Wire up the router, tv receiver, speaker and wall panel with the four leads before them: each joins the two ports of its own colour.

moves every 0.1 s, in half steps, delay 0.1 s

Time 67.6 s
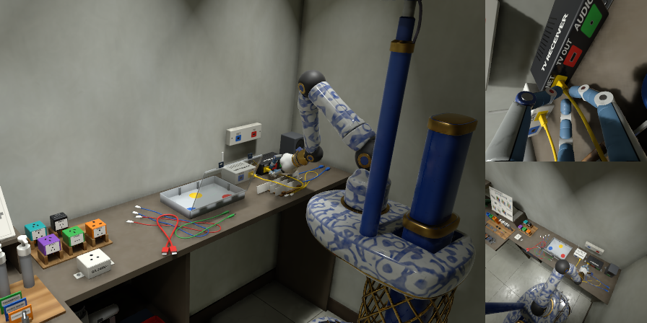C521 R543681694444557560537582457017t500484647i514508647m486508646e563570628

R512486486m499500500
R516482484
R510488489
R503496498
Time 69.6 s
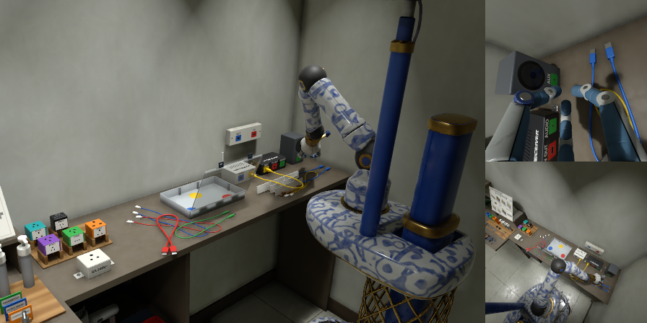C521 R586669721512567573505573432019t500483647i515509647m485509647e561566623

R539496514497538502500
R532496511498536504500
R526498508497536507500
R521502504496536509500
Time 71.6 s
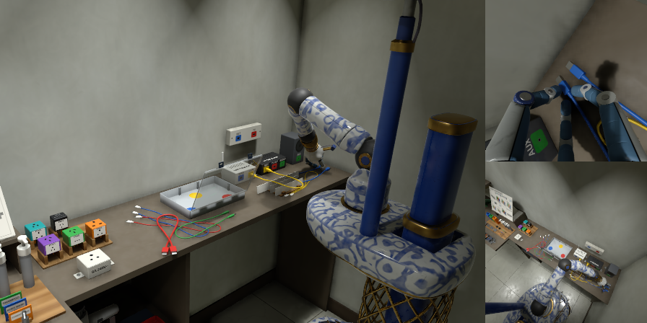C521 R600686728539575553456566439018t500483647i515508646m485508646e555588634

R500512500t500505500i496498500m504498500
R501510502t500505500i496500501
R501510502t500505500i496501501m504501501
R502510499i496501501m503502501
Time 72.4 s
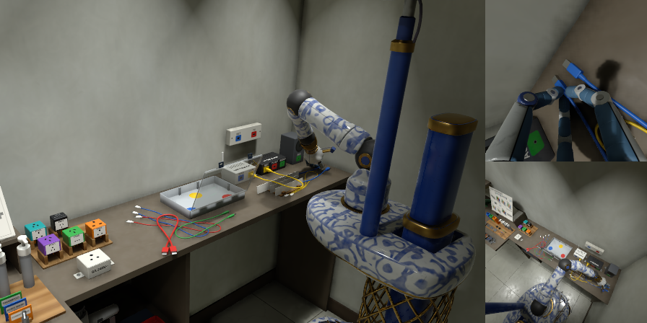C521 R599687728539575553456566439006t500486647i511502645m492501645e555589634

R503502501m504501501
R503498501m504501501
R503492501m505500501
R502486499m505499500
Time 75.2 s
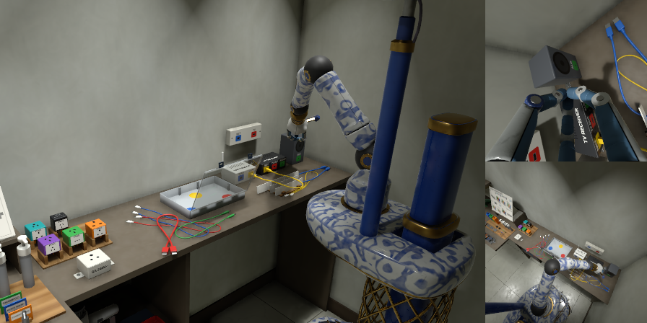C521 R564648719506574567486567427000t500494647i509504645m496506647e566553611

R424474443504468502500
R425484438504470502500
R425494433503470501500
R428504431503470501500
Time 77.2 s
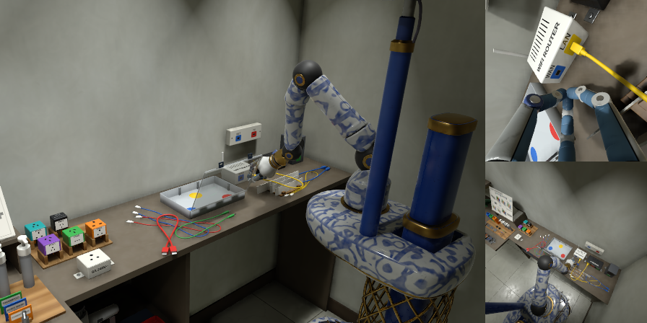C521 R517678662444568547548573451000t500494647i509504645m496506647e554559604

hold
R500500500
R509488507498506497500t500502498i498500499m502497498
R523464519493518492500t500496499i501502500m496501499
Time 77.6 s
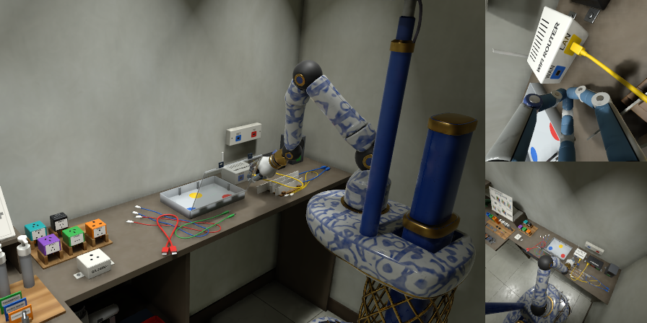C521 R517677663445569547547572450000t500493646i509504645m496506647e555558603

R538456529488528488500t500489500i505504501m490504500
R547466535486530488500t500488500i506504501m489506500
R550476540487532489500t500491501i505503501m491505501
R551482539487532489500m495502501
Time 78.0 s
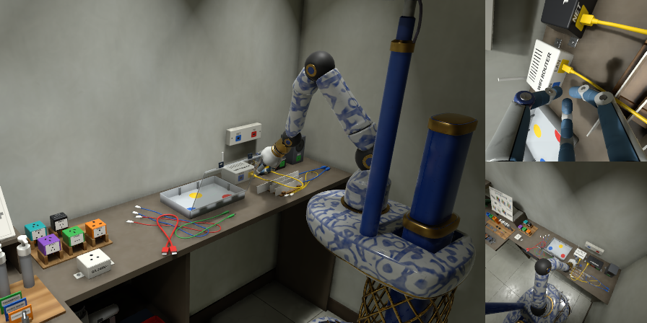C521 R528670670462577551540563434018t500482646i514508646m486510647e564550601

R550484537487530489500t500500501m498500500
R550488540488532491500
R550490540489532493500t500501500m500499500
R549492538488532496500
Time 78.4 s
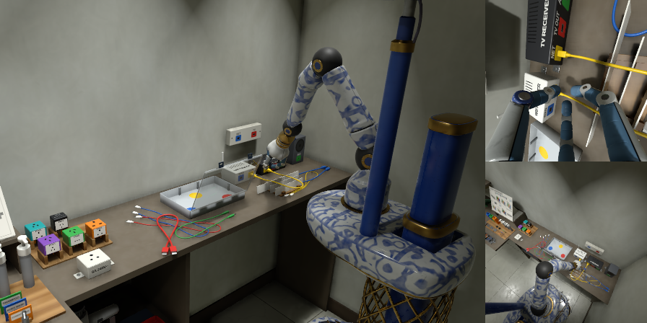C521 R539667679479584550526554420020t500482647i515508646m484510647e570548604

R549494538491534496500
R550496540493534497500t500501500m501499500
R549498538493534497500
R551498539496534498500
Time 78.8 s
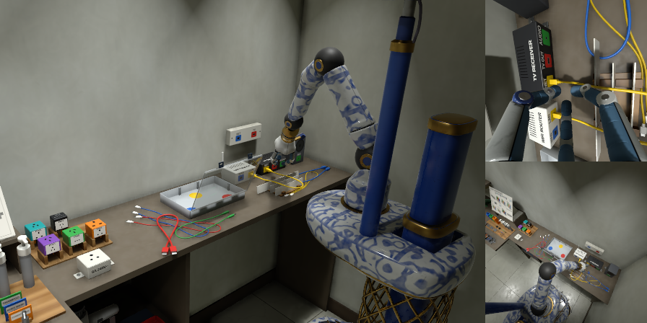C521 R551667687494588548505548412019t500483647i515508646m485509647e571549608

R551498539499534498500
R549500538502534499500
R551500539503536498500e472522508
R551502539505534497500e466526506
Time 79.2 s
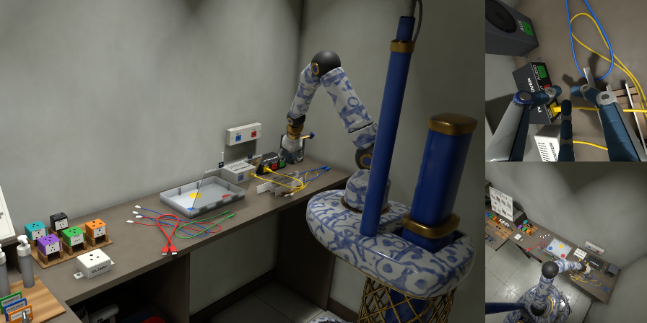C521 R563667696508588548482548414018t500483647i515508646m485509647e568552611

R550504540508534498500e466530509
R550504540510534497500e462536511
R550504540510532494500e459540513
R551508539509532492500e458546516
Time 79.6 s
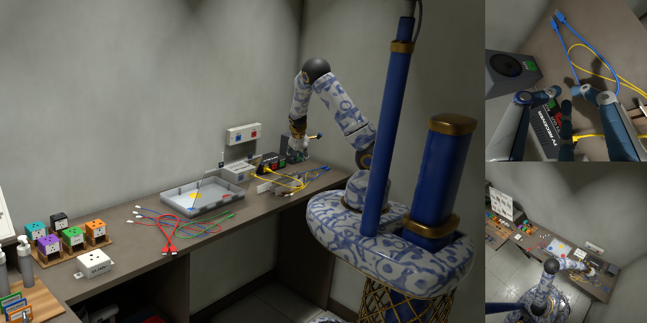C521 R574667705522584549463554425018t500483647i515508646m485509647e560559614

R552510541511532491500
R552512541511532491500
R552516541513532490500
R557522545512532488500
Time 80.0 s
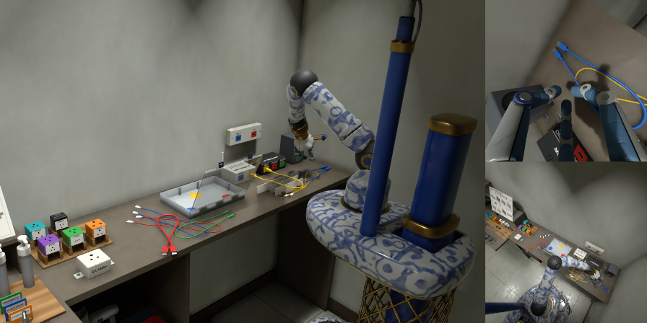C521 R587670714540578548450562440018t500483647i515508646m485509647e552572619

R553530543510526489500
R547538535507516491500
R532532523502508496500
R513516511
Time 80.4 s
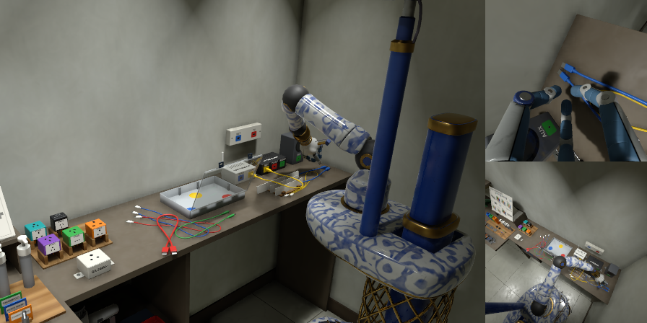C521 R597677722551573545446568451018t500483647i515508646m485509647e550585627

hold
hold
hold
hold
R512510512
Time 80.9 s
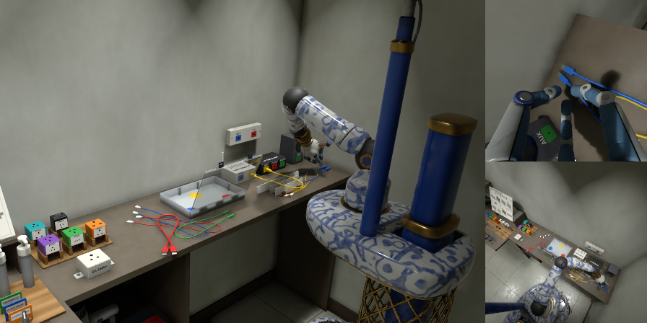C521 R597678722551573545446568451018t500483647i515508646m485509647e551585628

R523522523502502499500
R523526523
R515526517
R510522508
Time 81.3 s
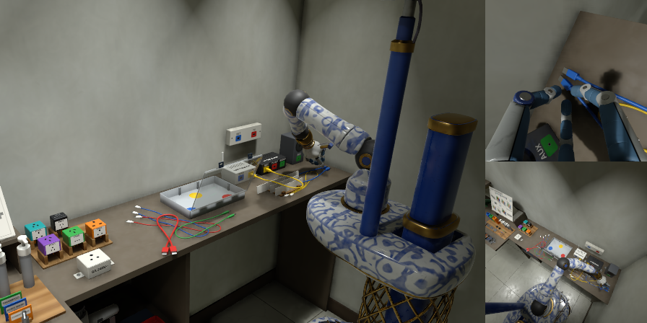C521 R601682726552573545445569452018t500483647i515508646m485509647e553591633

R505520504
R503518501
R500516500
R500512500
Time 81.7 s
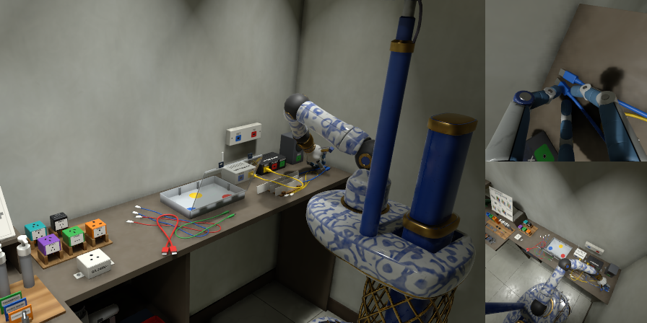C521 R602686727552573545445569452017t500483647i515507646m486507646e553593634

Ri500503501
Rm499504501
Ri500506502m499505502
Rt500503500i498504502m502503502
R504504502t500505500i496502501m504501501
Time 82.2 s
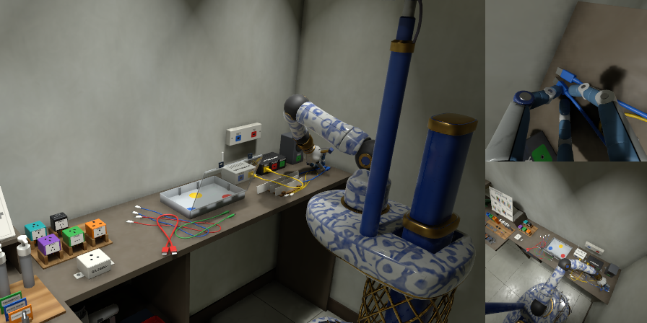C521 R602687727552573545445569452016t500483647i515505645m486505646e553594634

R504502502t500505500i496501501
R504502502t500505500i496501501m505500501
Rt500505500i496500501m504500501
R501504502t500505500i496500501m504499501
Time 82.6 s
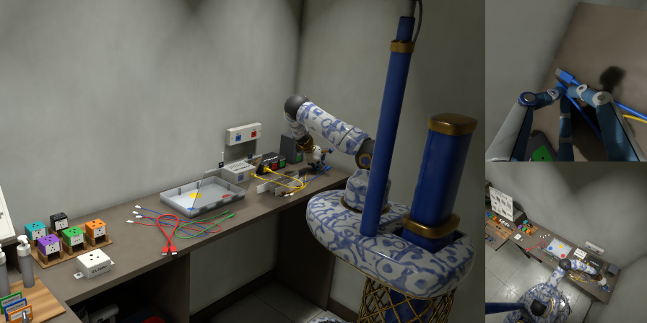C521 R602687727552573545445569452006t500489647i511504646m490504646e553593634

Rt500500499i495499500m505499500
Rt500503499i496500499m504500499
Rt500507497i492498496m508497496
R500500500t500509497i491498495m509497495
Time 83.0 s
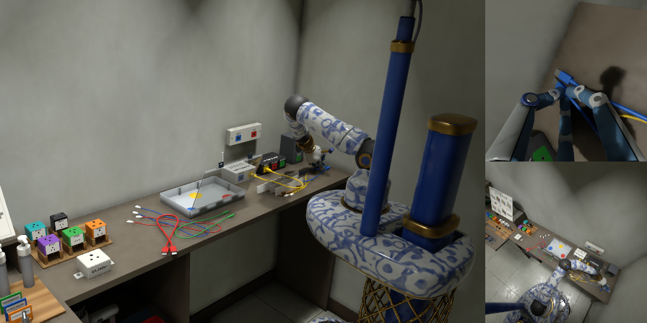C521 R602687727552573545446569452003t500489647i509502647m492502647e553594634

R500496500e496502498
R500492500
R500488500
R502482499
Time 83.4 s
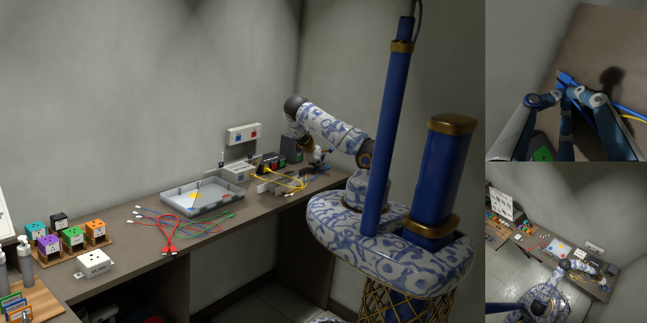C521 R602686727552573545445569452000t500493646i508504647m493504647e553593634

R502478499
R500474500
R500472500
R500482500
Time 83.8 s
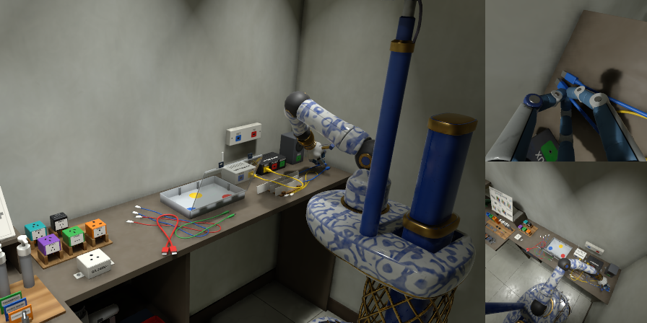C521 R602681727551573545445569452000t500493646i508504647m493504647e553589633

hold
hold
hold
R476474503500490500500
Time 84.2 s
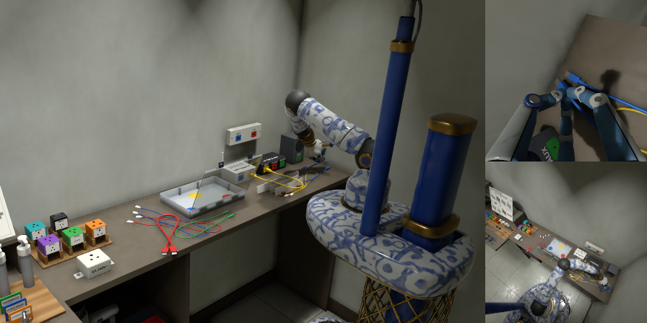C521 R602679727552573545445569452000t500493646i508504647m493504647e553589633

R448450506501480502500
R433436501503476501500
R429432494503472501500
R426432486503468501500
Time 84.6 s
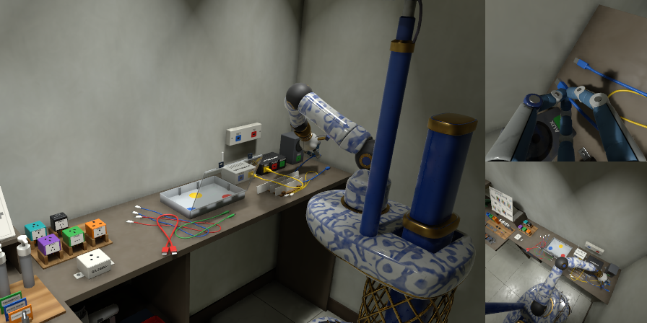C521 R590668728544572553453569445000t500493646i508504647m493504647e553577625

R426434481503468501500
R425438472502468499500
R426442465502466499500
R424448459503464501500
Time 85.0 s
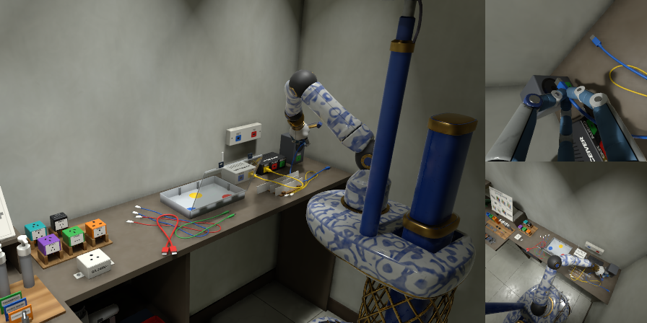C521 R573654723529571564468570436000t500493646i508504647m493504647e554564612

R425458452503466501500
R423468446502468499500
R422478440502468499500
R423490434502468499500
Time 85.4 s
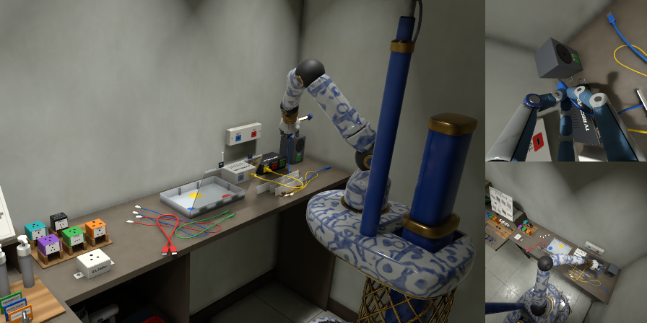C521 R556645712511570571486571431000t500494646i509504647m493504647e557555599

R428500434502468499500
R428508431502468499500
R431516427502468499500
R435524427502468499500
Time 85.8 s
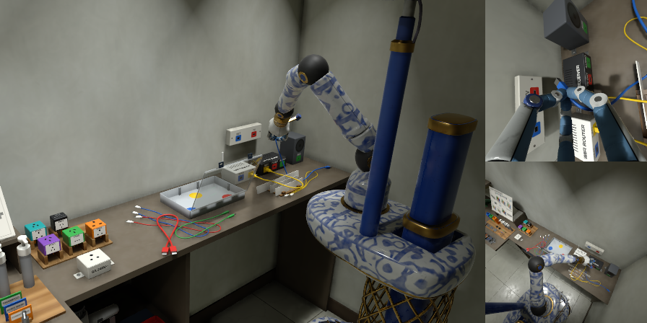C521 R539646697494569573504573432000t500494646i509504647m493504647e555553587

R442530430502466499500e493502465
R448536433502464499500e497502479
R456540438502464499500
R464544440501464497500
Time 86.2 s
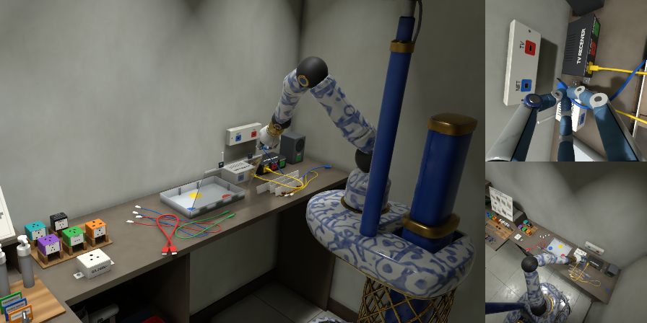C521 R526653682476567570522574436000t500494646i509504647m493504647e553554580

R472550442499464498500
R485556439500464500500
R496564435500466500500
R501566443500476500500
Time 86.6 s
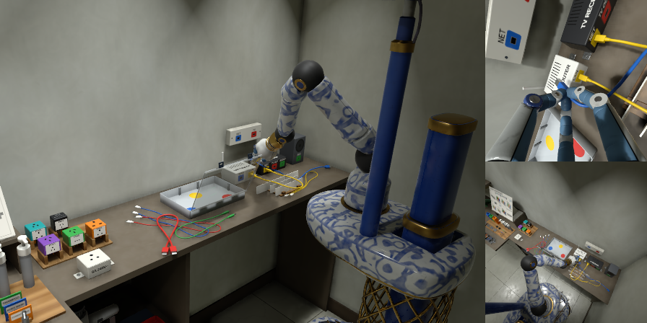C521 R520663670461567563538574444000t500494646i509504647m493504647e550557580

R502564461500484500500
R490550487t500504498i493497496m507496496
R481532511t500502499i494498498m505497497
R487514513
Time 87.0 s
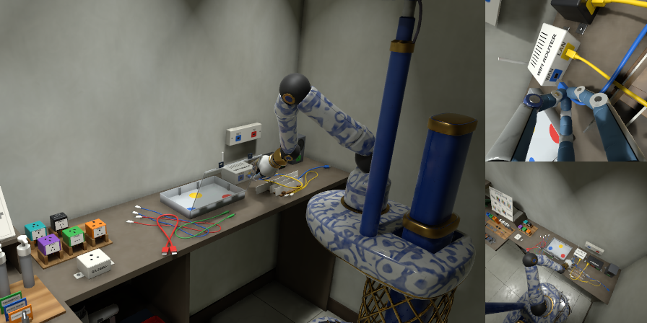C521 R519677662453567557545574450000t500494646i509504647m493504647e540569580

Ri494498497
hold
R500500500
hold
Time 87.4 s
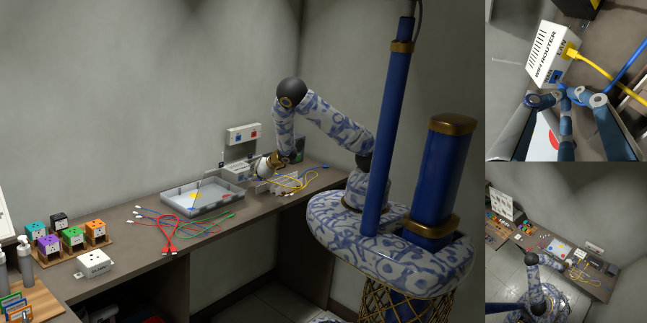C521 R518678663453567557545574450001t500493646i509504647m493504647e540569580

hold
hold
hold
hold
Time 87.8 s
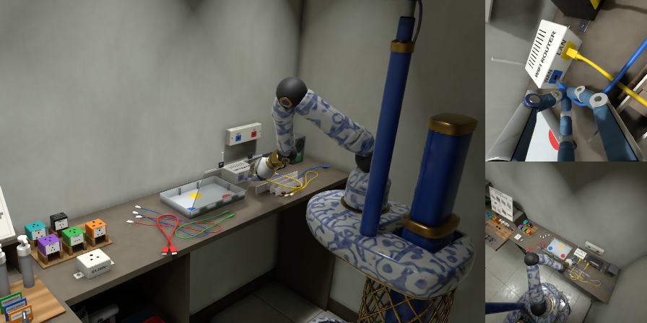C521 R518678663453567557545574450001t500493646i509504647m493504647e540569580

hold
hold
hold
R503506501501500502500
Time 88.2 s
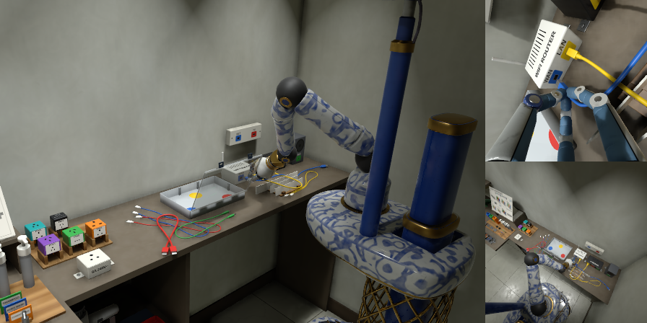C521 R518678663453567557545574450001t500493646i509504647m493504647e540569580

R502512503503500505500
R493508511
R484502516
R487500513
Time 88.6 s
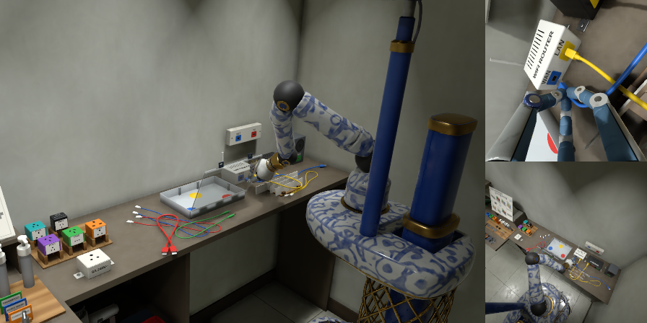C521 R516680665452566558543575451000t500493646i509504647m493504647e538572582

R492500507
R496500505
R498500504
R498500504
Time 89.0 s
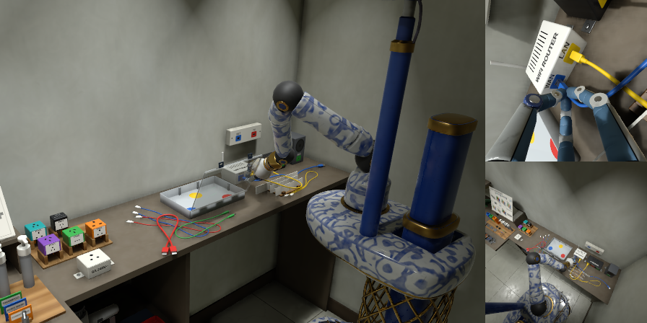C521 R515680666452566558543575451001t500493646i509504647m492504647e538573582

R496498505
Rt500504498i493497496m507496496
R498500504i492496496m508495496
Rt500505497m509494495
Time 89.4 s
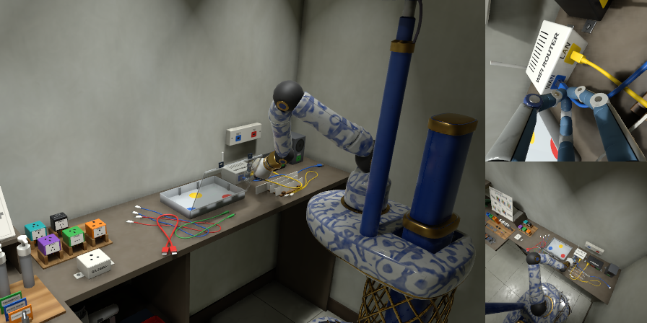C521 R515680666452566558543575450001t500494646i509505647m492505647e538572583

Ri491495495
hold
Rt500504498
hold
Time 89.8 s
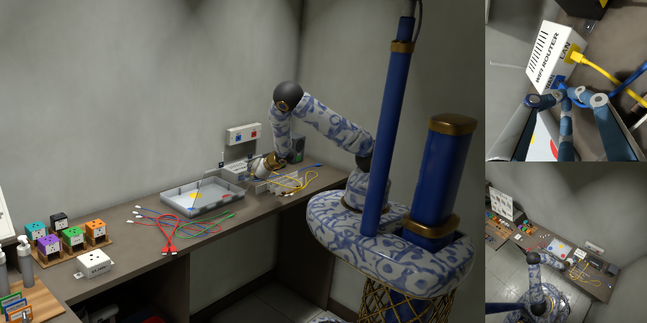C521 R515680666452566558543575450000t500494646i509504647m492505647e538572583

hold
hold
hold
hold
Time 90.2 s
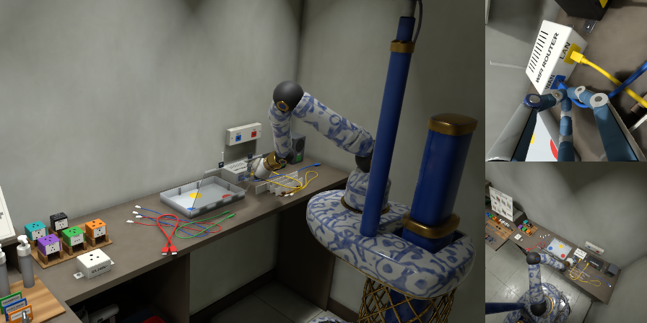C521 R515680666452566558543575450000t500494646i509504647m492505647e538572583

R498502501505500504500
R500504500510500508500
R498506501511500510500
R497504502511500510500
